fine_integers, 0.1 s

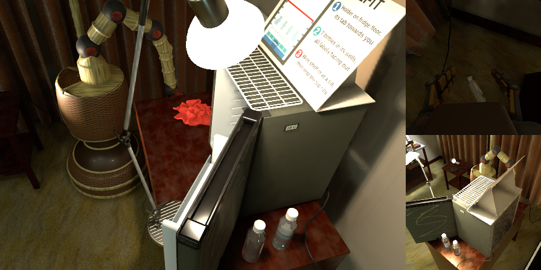R 593 159 354, 48 24 -84, 50 -87 3, 95. Base. Camera 277 -1573 1780, 17 70 -69, 98 -19 5
59284,15877,35363,-28077,-7630,-8410,9454,0,0,0

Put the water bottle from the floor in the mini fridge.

58457,14932,30058,-27966,-9105,-7258,9454,9,9,0
